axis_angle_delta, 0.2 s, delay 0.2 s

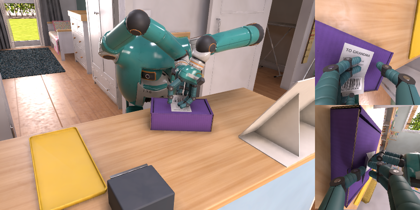R 452 42 901, 86 -23 -45, 49 15 86, 6, tips 0 -13 146, 12 10 147, -12 10 147. L 522 -2 896, 7 -43 -90, 11 -89 43, 34, tips 0 29 145, 12 -23 145, -12 -22 145. Base. Camera 1309 -261 1269, -88 21 -42, 21 98 3

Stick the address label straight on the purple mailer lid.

right position: 0.1 0.0 0.1; rotation: 0.28 0.94 -0.22 0.1; gripper: 1.7; thumb: 0.0 -0.6 -0.1; index: 0.0 0.6 0.0; middle: 0.0 0.6 0.0
left position: -0.1 -0.1 -1.3; rotation: -0.45 0.89 -0.09 0.6; gripper: 5.0; thumb: 0.0 0.0 0.0; index: 0.0 -1.5 0.4; middle: 0.0 -1.6 0.4
base: 0.0 0.0 0.0
